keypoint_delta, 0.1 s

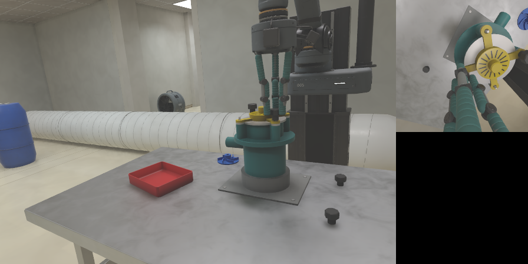R 180 112 639, 0 100 0, -63 -1 77, 25. Camera 1104, -2 23 97, 100 9 0

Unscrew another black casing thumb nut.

R500500499506500523496501479
